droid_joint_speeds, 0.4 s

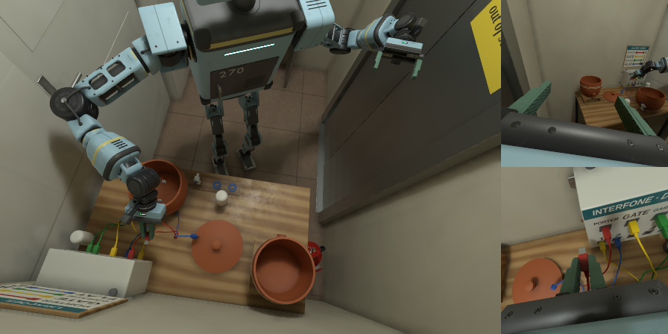R joints 79 73 -77 104 -137 63 70, 536 -492 214, 57 -29 -77, -46 -89 -1, 15. L joints -1 48 60 121 122 -70 135, 342 434 484, 72 -69 -7, -69 -70 -19, 110. Torso joints 491. Base. Camera 725 -266 1103, -32 19 -93, 34 94 7

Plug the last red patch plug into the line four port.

[-0.16, 0.49, 0.03, -0.08, 0.25, -0.49, -0.34, 1.00, 0.00, 0.00, 0.00, 0.00, 0.00, 0.00, 0.00, 0.00, 0.000, 0.000, 0.000, 0.000]
